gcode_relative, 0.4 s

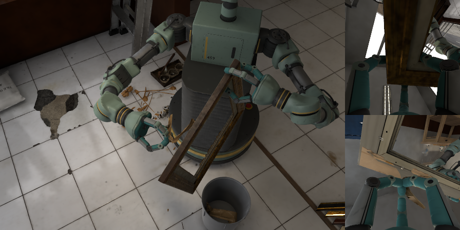R 677 -78 940, 31 95 1, -85 27 46, 0, tips 0 -6 133, 5 4 135, -6 2 134. L 448 63 1023, -35 -94 1, 49 -19 -85, 76, tips 0 46 146, 33 -24 145, -46 -19 146. Camera 1131 64 1713, -57 -16 -81, -26 97 -1

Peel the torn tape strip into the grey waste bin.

T1 G91 G1 X12.8 Y-41.6 Z-21.5 A-0.1 B-0.8 C-1.6 S2.1
T2 G91 G1 X-4.9 Y7.3 Z6.0 A-0.5 B-0.7 C-1.9 S60.7
